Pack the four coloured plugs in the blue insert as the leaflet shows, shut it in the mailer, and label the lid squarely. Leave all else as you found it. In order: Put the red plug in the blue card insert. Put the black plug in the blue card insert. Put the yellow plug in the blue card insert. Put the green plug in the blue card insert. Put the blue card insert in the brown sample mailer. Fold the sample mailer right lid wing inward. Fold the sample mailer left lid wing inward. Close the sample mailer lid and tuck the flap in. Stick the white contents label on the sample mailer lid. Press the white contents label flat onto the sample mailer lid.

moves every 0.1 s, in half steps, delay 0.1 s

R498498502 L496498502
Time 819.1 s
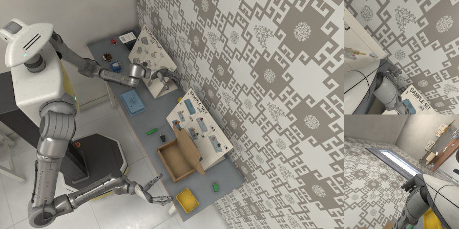C561 R520793308591491540539488409104t509490633i525612635m507613635r489613631e390773279 L532778454575510435438476425104t509510633i525388635m507387635r489387631e400797489

B499495503
B498484510
L498498498 B496469518
B495457525
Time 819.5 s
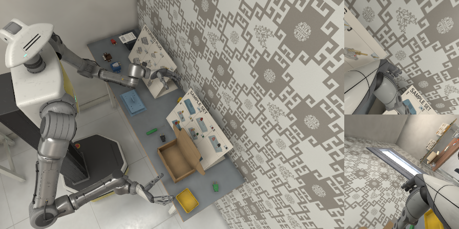C561 R523792308590491542541488410104t509490633i525612635m507613635r489613631e392773277 L532778454576510436440475424104t509510633i525388635m507387635r489387631e399797486

B495450528
B495451528
B496460523
R495494508 B497474516
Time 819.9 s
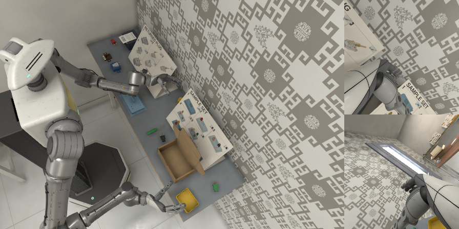C561 R536794298587491549548489413104t509490633i525612635m507613635r489613631e407773260 L534778444581511442446476420104t509510633i525388635m507387635r489387631e398797469

hold
hold
hold
hold
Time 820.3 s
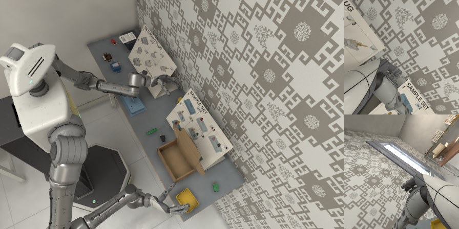C561 R538793298586491551550488414104t509490633i525612635m507613635r489613631e413773254 L533778445582510444447475419104t509510633i525388635m507387635r489387631e397797464

hold
hold
hold
hold
